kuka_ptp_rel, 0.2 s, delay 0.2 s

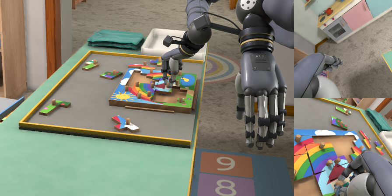R joints 34 58 -81 134 17 -112 143, 325 -296 56, 5 -1 -100, 36 -93 3, 2, tips 15 34 125, 16 57 126, 7 44 71, -10 41 63, -21 39 56. L joints 82 86 -90 135 55 -109 127, 359 430 231, 0 0 -100, -17 -99 0, 96, tips 15 12 123, 21 -106 124, 4 -106 125, -13 -107 122, -28 -104 102. Torso joints 721. Base. Camera 707 1185 595, -19 -91 -37, -98 19 5

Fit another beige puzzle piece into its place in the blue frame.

R: PTP_REL {A1 -0.14, A2 0.33, A3 -0.03, A4 -0.50, A5 -0.17, A6 0.83, A7 -0.16}
R: GRIP(0.0)
